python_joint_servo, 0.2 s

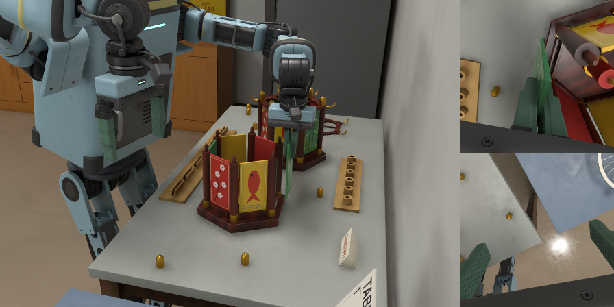R joints -17 128 27 105 121 -77 29, 412 -381 372, 0 0 -100, 0 -100 0, 110. L joints 92 22 -87 85 82 -89 -11, 496 87 191, 1 1 -100, -96 -27 -1, 4. Torso joints 508. Base. Camera 939 -935 690, -47 78 -42, 85 52 0
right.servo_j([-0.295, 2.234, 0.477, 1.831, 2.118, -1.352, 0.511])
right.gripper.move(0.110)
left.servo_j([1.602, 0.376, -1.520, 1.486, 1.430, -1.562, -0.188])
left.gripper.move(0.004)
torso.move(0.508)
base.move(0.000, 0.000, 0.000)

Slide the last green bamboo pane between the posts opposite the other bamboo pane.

right.servo_j([-0.303, 2.235, 0.477, 1.829, 2.118, -1.348, 0.510])
left.servo_j([1.590, 0.386, -1.549, 1.564, 1.425, -1.538, -0.115])
left.gripper.move(0.000)
torso.move(0.509)
